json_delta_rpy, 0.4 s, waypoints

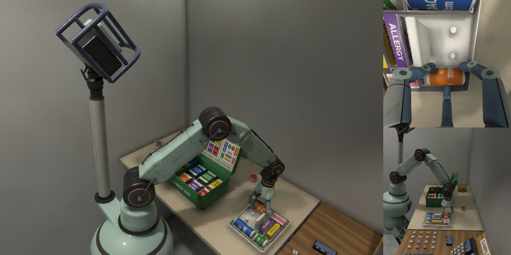R 433 -268 32, -12 2 -99, 50 87 -4, 53, tips 0 -34 146, 31 17 146, -30 17 145. Base. Camera -334 -660 962, 57 64 -51, 74 -67 -1

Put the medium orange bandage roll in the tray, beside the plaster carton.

{"arm": {"position": {"x": 0.0, "y": -0.3, "z": -0.8}, "rotation": {"roll": 0.1, "pitch": 0.1, "yaw": -0.1}, "grip": 0.47, "thumb": {"thumb_x": 0.0, "thumb_y": -5.0, "thumb_z": 1.0}, "index": {"index_x": 0.3, "index_y": 1.3, "index_z": 0.6}, "middle": {"middle_x": -12.4, "middle_y": 8.0, "middle_z": 1.9}}, "base": {"forward": -0.2, "left": 0.0, "turn_left": 0.0}}
